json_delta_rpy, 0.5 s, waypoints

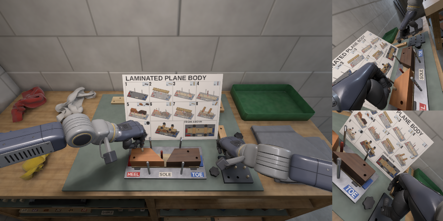R 395 -211 93, 2 1 -100, 99 17 2, 11, tips 17 28 106, 18 66 108, 6 43 74, -10 40 66, -22 39 60. L 428 95 131, 6 -15 -99, -60 78 -16, 0, tips 21 -44 80, 17 -48 125, 6 -43 74, -10 -41 66, -22 -39 60. Base. Head 0 46. Camera 114 0 644, 69 0 -72, 0 -100 0

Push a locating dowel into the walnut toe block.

{"right": {"position": {"x": -9.2, "y": -70.5, "z": -53.6}, "rotation": {"roll": -0.2, "pitch": 0.9, "yaw": -12.0}, "thumb": {"thumb_x": -0.1, "thumb_y": 0.1, "thumb_z": -0.1}, "index": {"index_x": 0.0, "index_y": 0.0, "index_z": -0.1}, "middle": {"middle_x": 0.0, "middle_y": 0.1, "middle_z": 0.2}, "ring": {"ring_x": -0.1, "ring_y": 0.1, "ring_z": -0.1}, "little": {"little_x": 0.6, "little_y": 0.1, "little_z": -0.6}}, "left": {"position": {"x": 0.0, "y": 0.0, "z": 0.2}, "rotation": {"roll": 0.0, "pitch": 0.0, "yaw": 0.1}, "thumb": {"thumb_x": 0.6, "thumb_y": -0.2, "thumb_z": 0.7}, "index": {"index_x": -0.2, "index_y": 0.2, "index_z": 0.1}, "middle": {"middle_x": 0.2, "middle_y": -0.5, "middle_z": 0.2}, "ring": {"ring_x": 0.2, "ring_y": 0.2, "ring_z": 0.4}, "little": {"little_x": 0.2, "little_y": -0.1, "little_z": 0.3}}, "base": {"forward": 0.1, "left": -0.1, "turn_left": 0.0}}
